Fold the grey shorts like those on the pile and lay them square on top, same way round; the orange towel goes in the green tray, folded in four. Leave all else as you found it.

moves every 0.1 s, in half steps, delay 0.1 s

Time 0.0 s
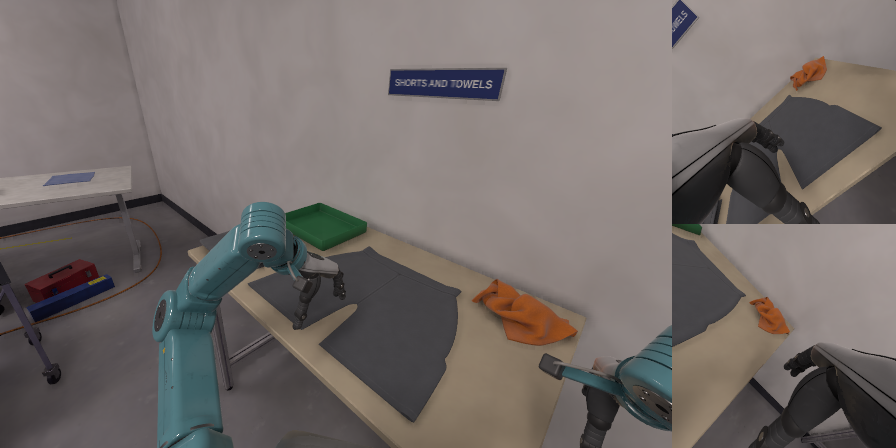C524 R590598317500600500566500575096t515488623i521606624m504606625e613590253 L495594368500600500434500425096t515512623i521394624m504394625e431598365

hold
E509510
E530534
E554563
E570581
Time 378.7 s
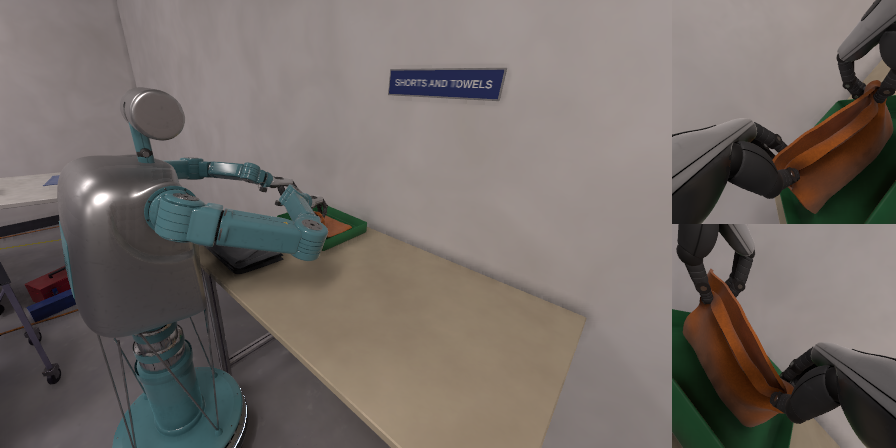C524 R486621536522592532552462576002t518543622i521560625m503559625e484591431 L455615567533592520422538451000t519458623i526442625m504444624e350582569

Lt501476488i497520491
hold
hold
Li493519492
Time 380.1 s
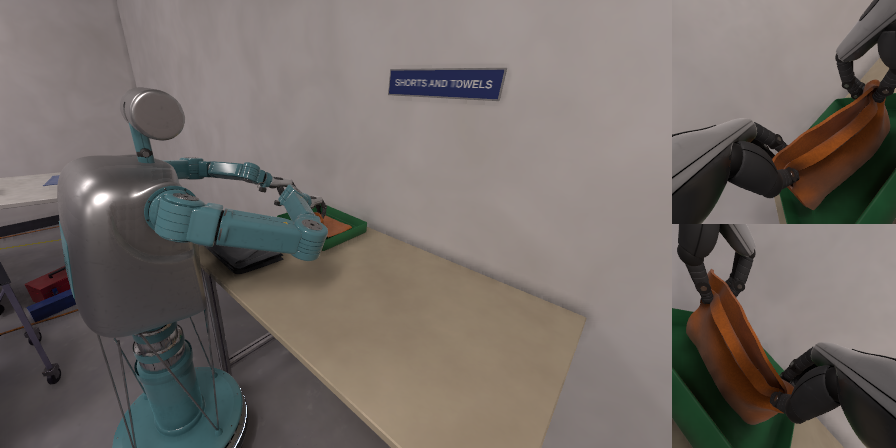C524 R485621535521593530552463577002t518543622i521560625m503559624e484590431 L455615567531593520421537451000t519458623i529444625m504444624e350582569

L498496499498500503500
Li493519491
hold
Li496521491
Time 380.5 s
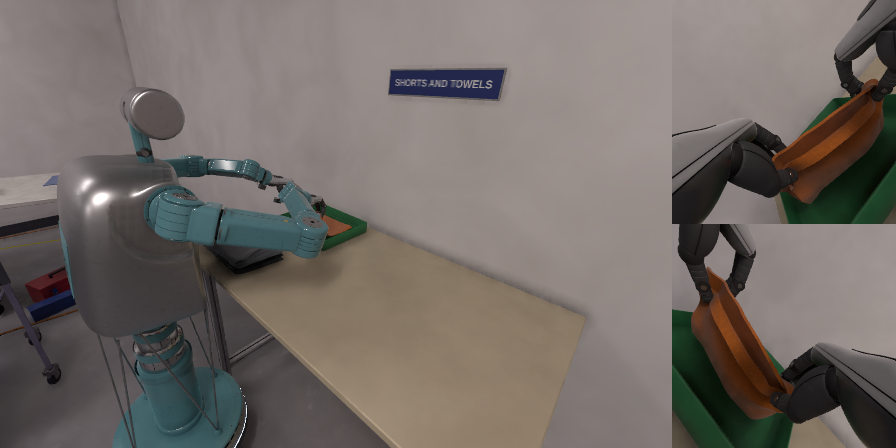C524 R484620535519594528553466578002t518543622i521560625m503559624e484589431 L454614566528594518420533450000t517457623i524442626m504445624e351579569

hold
hold
R504502498
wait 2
R500502497 L497502500
R492504497 L497506495501500498500
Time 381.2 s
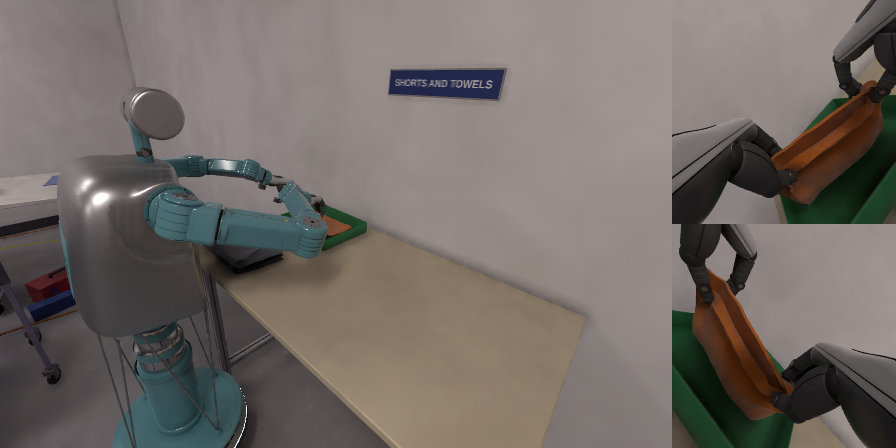C524 R484620535519594529553466578002t518543622i521560625m503559624e484589432 L454614566529594517420533450000t516457623i518440626m503446624e351579569

R491504493498500499500 L495506491
R487504490 L490504490
R487504487 L489502489
R487504484 L487502487
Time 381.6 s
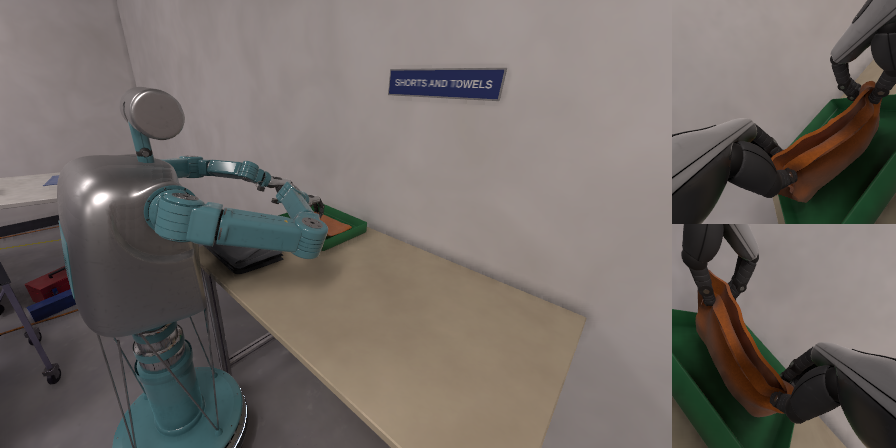C524 R482621533519594528552466578002t518543622i521560625m503559624e484589431 L453615564529594518420534451000t516457623i518440626m503446624e350580569

R485502483 L486502486
R485500483 L484502485
R485500483 L484502485
R484502485 L487502484
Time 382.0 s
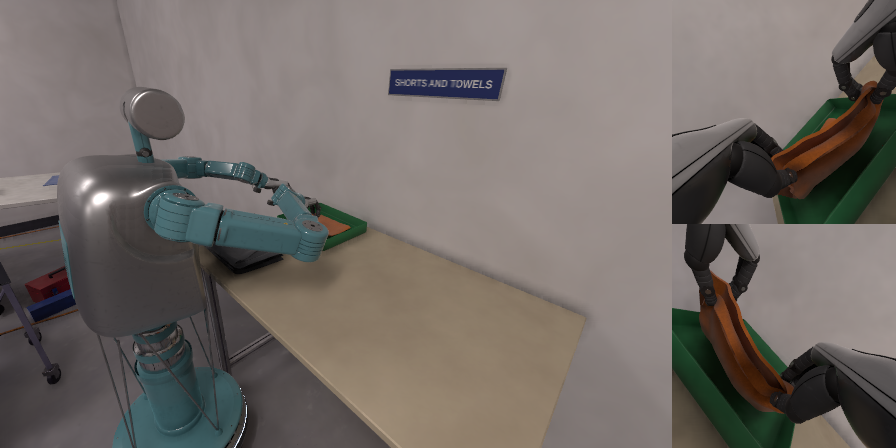C524 R479621530519594528552466578002t518543622i521560625m503559624e484591429 L450615561529594518420534451000t516457623i518440626m503446624e348581569

R486502486e503496492 L487502487
R488502486 L489500489
R492500491 L492500491
R495500493 L494500495
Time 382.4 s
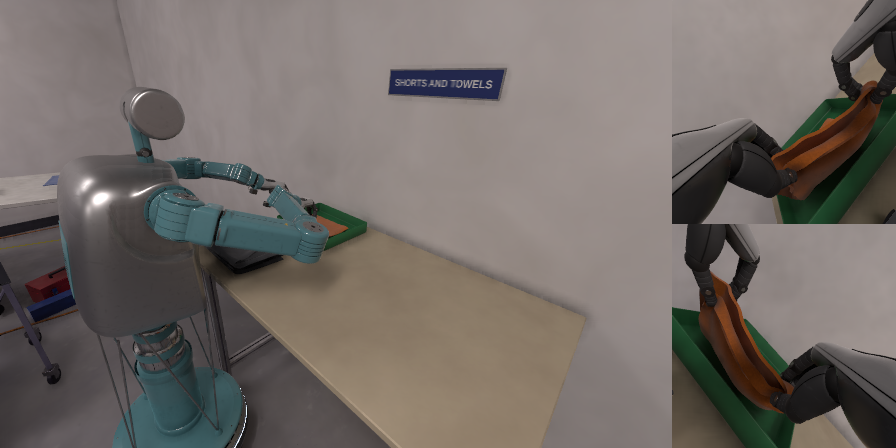C524 R476621527519594528552466578002t518543622i521560625m503559624e485590427 L447615558529594518420534451000t516457623i518440626m503446624e347582569

R498500499
R502500501 L502500501
R505500504 L505500504
R506500505 L505500504
